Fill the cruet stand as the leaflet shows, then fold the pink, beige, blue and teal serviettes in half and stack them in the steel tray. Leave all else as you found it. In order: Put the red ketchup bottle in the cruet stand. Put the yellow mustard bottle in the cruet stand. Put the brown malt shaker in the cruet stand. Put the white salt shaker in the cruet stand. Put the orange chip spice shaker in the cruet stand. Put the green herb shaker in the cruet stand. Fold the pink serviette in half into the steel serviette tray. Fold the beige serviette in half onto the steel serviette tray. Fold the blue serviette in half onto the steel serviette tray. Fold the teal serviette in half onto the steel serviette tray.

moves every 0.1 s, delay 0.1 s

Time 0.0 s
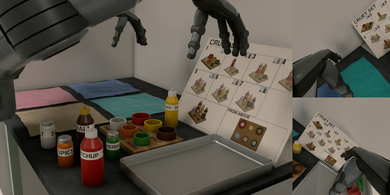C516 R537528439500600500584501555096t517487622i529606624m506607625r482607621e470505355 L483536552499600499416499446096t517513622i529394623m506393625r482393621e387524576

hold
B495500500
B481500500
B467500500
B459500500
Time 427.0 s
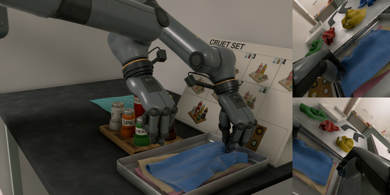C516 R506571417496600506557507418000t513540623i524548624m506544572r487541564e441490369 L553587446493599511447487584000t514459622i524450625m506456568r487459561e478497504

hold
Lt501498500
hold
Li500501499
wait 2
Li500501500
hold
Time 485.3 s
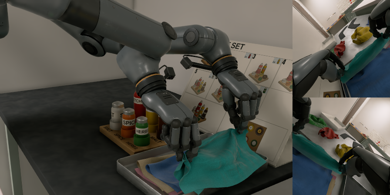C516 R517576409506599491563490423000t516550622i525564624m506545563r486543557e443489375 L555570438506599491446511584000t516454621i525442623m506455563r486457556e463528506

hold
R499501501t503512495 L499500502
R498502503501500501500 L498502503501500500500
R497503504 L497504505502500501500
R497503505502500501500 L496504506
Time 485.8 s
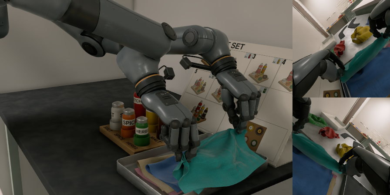C516 R516577410505600492563491423000t515551622i525564624m506545563r486543557e443490376 L554571439505600493446509584000t516454621i525442623m506455563r486457556e463528507

R496504506502500501500 L495505507502500501500
R495504507502500501500 L494506508502500502500
R495505507503500502500 L494506508502500502500
R496505507503500502500 L495507508503500502500
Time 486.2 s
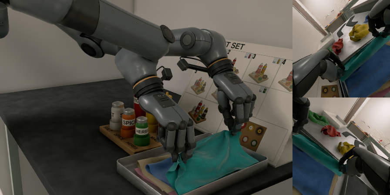C516 R514579414502600496563496423000t515551622i525564624m506545563r486543557e443491376 L552574443503600496446505584000t516454621i525442623m506455563r486457556e461529509

R495505507503500502500 L495507508503501502500
R495506507 L495507508503500502500
R495506507502500501500 L494507508503500502500
R495505507503500502500 L494507508503500502500
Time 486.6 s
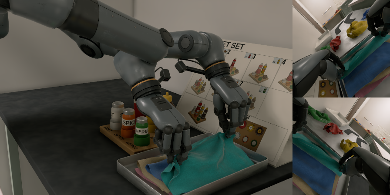C516 R513581416500600499564499423000t515550622i525564624m506545563r486543557e443492376 L550577446500600500446500584000t516454621i525442623m506455563r486457556e461530511

R495505507504500502500 L495507508503500502500
R495505508503500502500 L495508508503500502500
R496505507503500502500 L495508508503500502500
R496505507503500502500 L495507508503500502500
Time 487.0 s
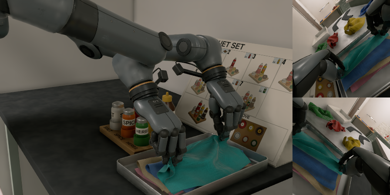C516 R510583420497600504563505423000t515550622i525564624m506545563r486543557e443494377 L547580450497600504446495584000t516454621i525442623m506455563r486457556e460531513

R496505506504500502500 L495507508504500502500
R496505506504500502500 L495508507504500502500
R497504504503500502500e497507497 L496507506503500502500
R497503503503499502500 L497505504503500502500
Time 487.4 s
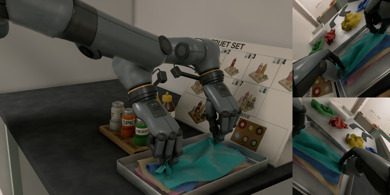C516 R509585423494599510563512424000t515550622i525564624m506545563r486543557e442497376 L545584453494599510446488584000t516454621i525442623m506455563r486457556e459531513

R498502502 L498503503
R499501502501500501500 L498502502501500501500
hold
hold
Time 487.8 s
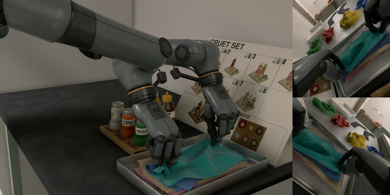C516 R508586423492599511563514424000t515550622i525564624m506545563r486543557e442497376 L544584454492599512446486583000t516454621i525442623m506455563r486457556e459531513

hold
hold
hold
L500500499
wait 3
R499500501
R498500502501501500500 L499499501501500500500
R497500504
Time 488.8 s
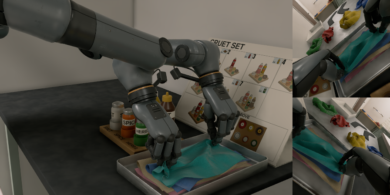C516 R508586424492599512563514424000t515550622i525564624m506545563r486543557e442498376 L544584454492599512447486583000t516454621i525442623m506455563r486457556e459531513

R497500505 L499500501501500501500
R496500506 L499500502501500501500
R496500505501501501500 L499500501501500501500
R497499504 L499500501501500501500
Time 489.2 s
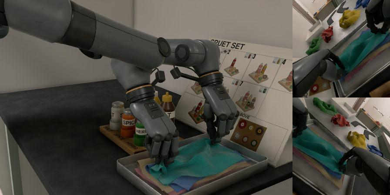C516 R506586426492599512563515423000t515550622i525564624m506545563r486543557e442498377 L544584455491599513447484583000t516454621i525442623m506455563r486457556e460531513

R498500503
R499500502 L500499500501500500500
hold
hold
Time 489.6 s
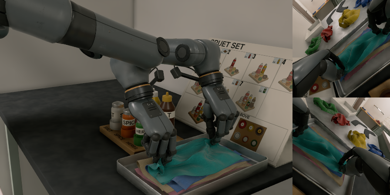C516 R506586427492599513562516423000t515550622i525564624m506545563r486543557e442498377 L544584455491598515447483583000t516454621i525442623m506455563r486457556e460530513

hold
Rt503511496i499488496 L500500501
R499500501501501501500t503510496 L499500502501500501500t503489496i499512496
R498500502t502504498i499490497m500500502r500499502 L499500502t502493498i499508497
R498500503502501501500t502492501i500494500m500499507r500498506 L499500502502500501500t502495499i499507498
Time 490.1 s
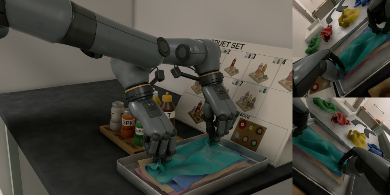C516 R505586427491599514561517423000t515550622i525564624m506546564r487542557e442498377 L544584455490598516447481583000t516454621i525442623m506455563r486457556e460530513

R498500503502500501500t502483502i500497501m500499507r500499507 L499500502502500501500t502499499i500505498m500501502r500501502
R498500502502500501500t502484502i500498501m500500506r500500506 L499499502502500501500t502508501i500501500m500502507r500501505
R498500502502501502500t500484500i500503500m500500505r500499505 L498500502502500501500t501516502i500495501m500501507r500502509
R498500502t500495500i500500499m500499505r500499503 L498500503502500501500i500496501m500500506r500501508
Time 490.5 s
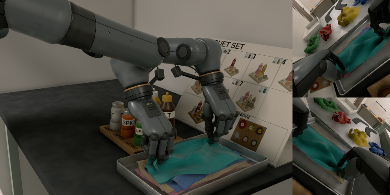C516 R505586429489598517560520423004t517532624i525561625m506545572r487541565e442499377 L543584457488598519447478582000t517461622i525441624m506457569r487459561e461530513

R498500502501501501500t500494500i501505500m500499503 L499500503502500501500t500513501i501492501m500499506
R497500502502501501500t500498500i500503500 L499499502502500501500t500505501i500497501r500500502
R498500502502500501500t500494500i501507501 L499500502t500507500i500494500m500500503
R498500502502500501500t500498500i500502500 L498500502501500501500t500503500i500498500
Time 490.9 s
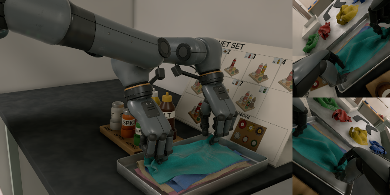C516 R504586430488597520559523423011t517527624i525566625m506544575r487540567e441499376 L543584458487597521448475582011t517473624i525434625m506456575r487460566e461529513

R498500502t500495500i501505500 L498500502501500502500t500505500i500495500
R499500502501501501500t500498500i500502500 L499499502t500502500i500498500
Rt500496500i500504500 L500500502501500501500t500503500i500496500
R499499501 L500500501t500502500
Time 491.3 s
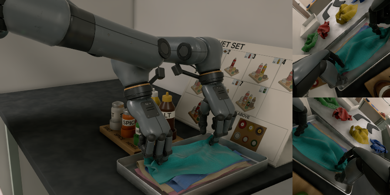C516 R503586430486597521558525422018t517523624i526570625m506544575r487540567e441499376 L542584459485596523448473581018t517477623i526430625m506456575r487460566e461529513

L499499500501500500500
hold
L500500500
hold
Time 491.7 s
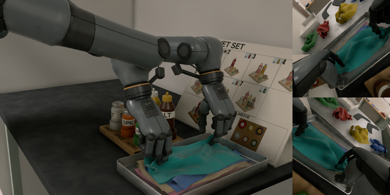C516 R503586431486597521558525422020t517522624i526571625m506544575r487540567e441499376 L542584459485596523448472581019t517478624i526428625m506456575r487460566e461529513

hold
R500499500 L500498500
R500497500 L499496500
R499495501 L499495501
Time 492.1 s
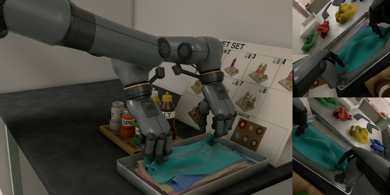C516 R503585431486597521558525422020t517521624i526571625m506544575r487540567e441499376 L542583459485596523448473581019t517478624i526428625m506456575r487460566e461529513

R499493501 L499495501
R499492500 L500494501
R499492499 L500493500
R500493499 L501492500
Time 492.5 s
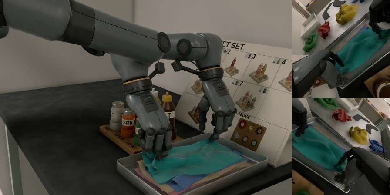C516 R503582431487597521558525422020t517521624i526571625m506544575r487540567e441497375 L542581459485596523448472581019t517478624i526428625m506456575r487460566e462528514

R500493499 L501493499499500500500
R500492498 L501493499
R500492498 L501493499499500499500
R500493498499500500500 L501493499
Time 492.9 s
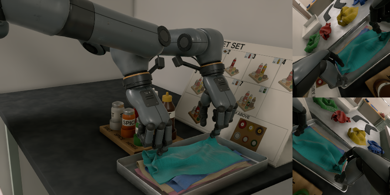C516 R503579430487597521558525422020t517521624i526571625m506544575r487540567e441495374 L542578459486596522448474581019t517478624i526428625m506456575r487460566e462528514

R499494498 L501494499
R499495498 L501496500
R500496499 L501497500
R500498500
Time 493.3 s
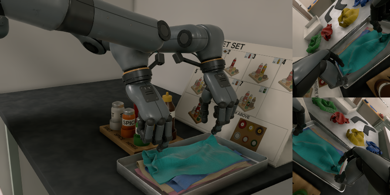C516 R503577429487597520558524422020t517521624i526571625m506544575r487540567e441494373 L543576459486597522448474581019t517478624i526428625m506456575r487460566e462527514

hold
hold
R500501501 L499501500
R501502502 L499503500
R502503503 L500504501
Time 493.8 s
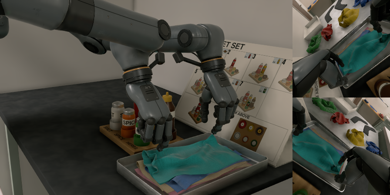C516 R503577430486597520558524422020t517521624i526571625m506544575r487540567e442494374 L543576459486597522448474581019t517478624i526428625m506456575r487460566e462527514

R503504504501500500500 L500505502501500501500
R503505503 L500506501
R502506502 L500506501
R501507502 L500507501
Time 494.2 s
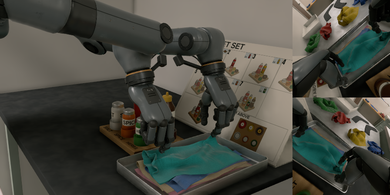C516 R504579431486597521558525422020t517521624i526571625m506544575r487540567e442496375 L543579459485596523448473581019t517478624i526428625m506456575r487460566e462527514

R500507502 L499507501
R500507501 L499507501
R499507500 L500507501
R498506500 L500506501
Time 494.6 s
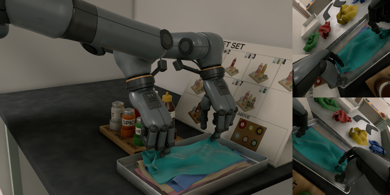C516 R504582432486597521558525422020t517521624i526571625m506544575r487540567e442497377 L543582460485596523448473581019t517478624i526428625m506456575r487460566e462528513

R497505500501500500500 L500504502501500500500
R495503500 L501502503
R493501499 L501501504
R492500499500500501500 L501500505
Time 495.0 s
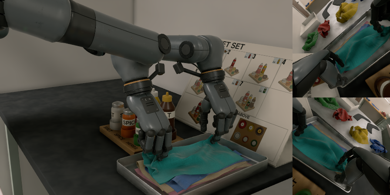C516 R502584432486597522558526423020t517521624i526571625m506544575r487540567e441498375 L543583461485596523448472581019t517478624i526428625m506456575r487460566e462528513

R492499500 L501500506501500501500
R492499500501500501500 L502499505
R492500500 L502499505
R492500500 L502500505
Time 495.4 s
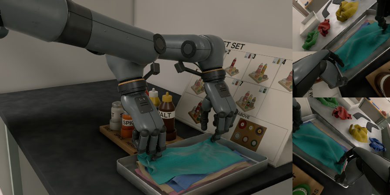C516 R498584432485596523558527423020t517521624i526571625m506544575r487540567e441498373 L544583463484596524448471581019t517478624i526428625m506456575r487460566e462527514

R492500500 L501500505501500500500
R492500501501500501500 L501500505
R492500501 L501500505501500501500
R493500500 L501500504
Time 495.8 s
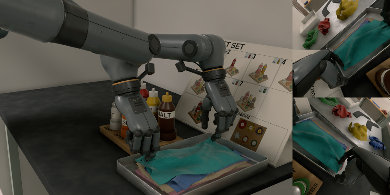C516 R495584432484596524557528423020t517521624i526571625m506544575r487540567e440498371 L544583465484595525448470580019t517478624i526428625m506456575r487460566e463527514

R495500500 L501499503
R496500500501500500500 L501500503
hold
hold
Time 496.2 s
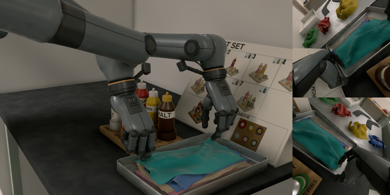C516 R493584432484596525557529423020t517521624i526571625m506544575r487540567e440498370 L545583466483595526449469580019t517478624i526428625m506456575r487460566e463527514

hold
R500498500 L500498500
R499495500 L500496499
R499493500 L500493499
R500491499t500499500 L499491499t500501500
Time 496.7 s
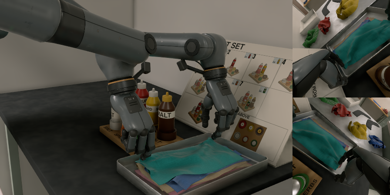C516 R493582432484596525557529423020t517521624i526571625m506544575r487540567e440497370 L545582466483595526449469580019t517478624i526428625m506456575r487460566e463526514

R501489498499500500500 L500489497
R501488497t500498500i500502500 L500489496499500499500t500502500i500498500
R502488496499500499500 L501488494
R503488495498500499500t500498500i500502500 L500489493498500499500t500503500i500498500
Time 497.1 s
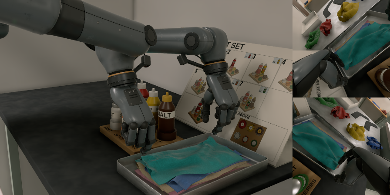C516 R494577430485596524557528423022t517520624i526573625m506544575r487540567e440494368 L545577465484596525448471580021t516480624i526427625m506456575r487460566e463526515

R503489495498500499500 L500489493498500499500
R503490495498500499500t500498500i500501500 L500491495499500499500i500499500
R502492496i500501500 L501492495499500499500
R502494497499500499500 L501494496
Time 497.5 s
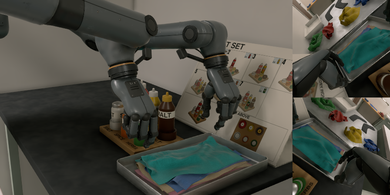C516 R495573428486597521558525422024t517518624i526574625m506544575r487540567e440491367 L545573462486596523448473581024t516482623i526426625m506456575r487460566e464525515

R501496498 L500496497499500500500
R500497499 L500497498
hold
hold
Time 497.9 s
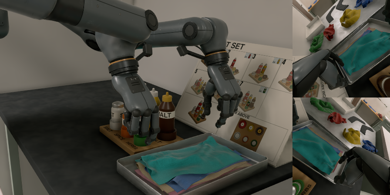C516 R495572428487597520558524422025t517518624i526575625m506544575r487540567e440490367 L545572461486597522448474581024t516482623i526426625m506456575r487460566e464525514

R500500500
hold
Rt500499500i500501500 Lt500502500i500498500
R500497499499500500500 L500497498499500499500
R500494497499499499500t500498500i500502500 L499494497t500503500i500498500
R500490496498499499500t500497500i500503500 L499490495498499499500i500498500
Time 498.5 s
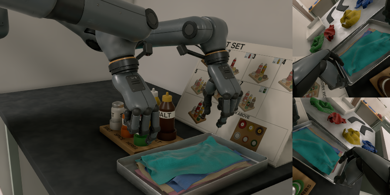C516 R496570427487597520559523422026t517517624i526576625m506544575r487540567e440489367 L545571460487597521448475582027t516483623i526424625m506456575r487460566e464525515

R500486494497500498500 L499486493497499498500t500502500i500498500
R500482493497499498500t500496500i500504500 L498483491497499497500t500504500i500496500
R500480492497499498500t500498500i500502500 L497481490497499497500t500502500i500498500
R499479491496499497500t500494500i500505500 L497479489496499497500t501506500i501494500
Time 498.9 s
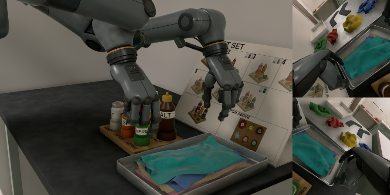C516 R496563424490598515560518422032t516513624i527579625m506544575r487540567e439484364 L545564456490598516446481582032t516487624i527421625m506456575r487460566e463526516

R498480491496499497500t500498500i500502500e497488493 L496479489496499498500t500502500i500498500
R496480490496498497500t501493500i501507500e496489491 L493480490496499498500t501507500i501493500
R495481490496498498500t500498500i500502500e495489491 L491481490496499497500t500502500i500498500e496503506
R493482489496498498500t500493500i500506500 L488482491496498497500t500507500i500494500
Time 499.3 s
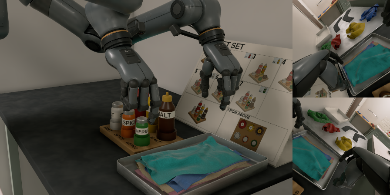C516 R494554419495600508563510423040t517508624i527585625m506544575r487540567e437479361 L542554451495599510443489582040t517492624i527415625m506456575r487460566e462527517

R491482489497497498500t500498500i500502500 L487482491496498497500t500502500i500498500
R488485489497496498500t500493500i501507500 L483486492497498498500t500507500i501493500
R488485488497496498500t500497500i500503500 L482484492497498498500t500503500i500498500
R488486488496497498500t500493500i501507500 L481486492496498498500t500507500i501493500
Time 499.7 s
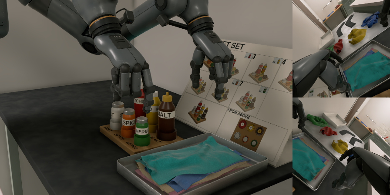C516 R490548414498600504567505426049t517502624i528590625m506544575r487540567e433474355 L535548448497600505441494580048t517498624i528409625m506456575r487460566e459529520

R487486488496497497500t500497500i500503500 L481486492496498497500t500503500i500497500
R487486488497497497500t501492500i501508500 L481486493497498498500t500507500i501492500
R487486488497497498500t500497500i500503500 L481485493497498498500t500503500i500497500
R487486488497496498500t500493499i500507499 L481485492496498498500t500507500i500493500
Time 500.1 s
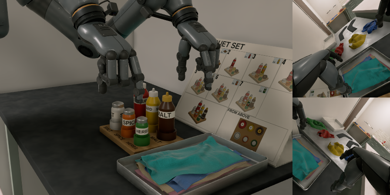C516 R485542409502600499570498429060t517495624i528598625m506544575r487540567e428469350 L527542445501600500438501578059t516504624i528402625m506456575r487460566e456532522

R487487488497496498500t500497500i500503500 L481486492497498498500t500503500i500498500
R488488489497497499500t500494499i500506499 L483488493497498498500t501506499i501495499
R490489491498498499500t500499500i500501500 L485490494497499498500t500502499i500498499
R492491493498498499500t500497499i500503499 L489492496498499498500t500504499i500496499
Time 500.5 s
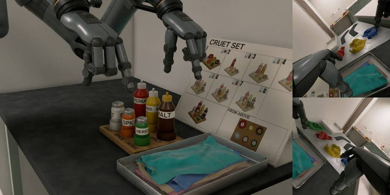C516 R480536404505600496574493433067t517490623i529603625m506544575r487540567e423464345 L520536441505600495436507577066t517510623i529398624m506456575r487460566e453535523

R494494495t500499500i500501500 L492494497499499499500t500501500i500499500
R496496496499499499500t500497499i500502499 L494496498t500503499i500498499
R498497497 L496497498499500500500
hold
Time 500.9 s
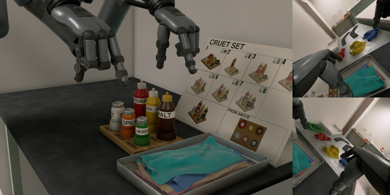C516 R478534402506600494575491434069t516488622i529602625m506544575r487540567e420463343 L517534440506600494435509576070t517513622i529398625m506456575r487460566e452535523

hold
hold
hold
hold
hold
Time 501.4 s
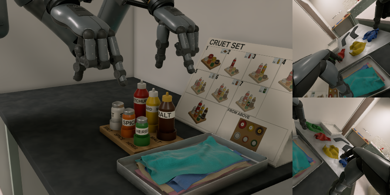C516 R478534402506600494575491434069t516487622i529601625m506544575r487540567e420463343 L517534440506600493435509576069t517513622i529399625m506456575r487460566e452535523

hold
hold
hold
hold
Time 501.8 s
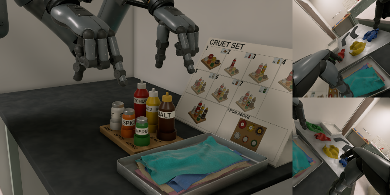C516 R478534402506600494575491434069t516487622i529601625m506544575r487540567e420463343 L517534440506600493435509576069t517513622i529399625m506456575r487460566e452535523

hold
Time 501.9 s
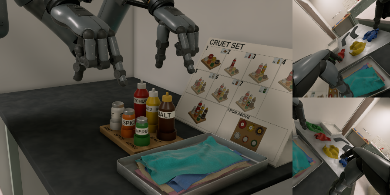C516 R478534402506600494575491434069t516487622i529601625m506544575r487540567e420463343 L517534440506600493435509576069t517513622i529399625m506456575r487460566e452535523

hold
hold
hold
hold
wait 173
done
